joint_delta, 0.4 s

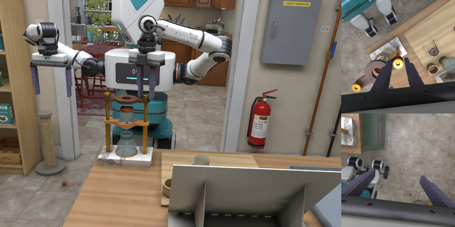R joints 11 115 19 126 -52 98 -140, 279 -341 232, 0 0 -100, 0 -100 0, 128. L joints 123 24 -86 93 122 -104 -126, 385 74 285, -1 0 -100, 36 93 0, 36. Torso joints 278. Base. Camera 1418 216 608, -93 -4 -36, -6 100 5

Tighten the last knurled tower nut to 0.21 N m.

R499502502498502501499500 L570500412500552554970500 T499 B500500500
